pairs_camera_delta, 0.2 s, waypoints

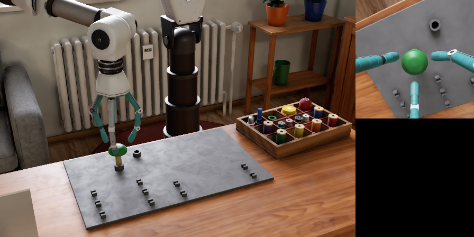R -160 62 1179, 1 88 47, 87 23 -44, 60, tips 0 -36 199, 32 19 199, -31 18 200. Base. Camera 1534, -1 -89 -46

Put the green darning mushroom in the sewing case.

position x=-1 y=+17 z=+9 rotation rx=-0.1 ry=+0.0 rz=+0.0 grip=+1 thumb thumb_x=+0 thumb_y=+0 thumb_z=+0 index index_x=+0 index_y=+0 index_z=+0 middle middle_x=-1 middle_y=+0 middle_z=-1 | base forward=+0 left=+0 turn_left=+0.0
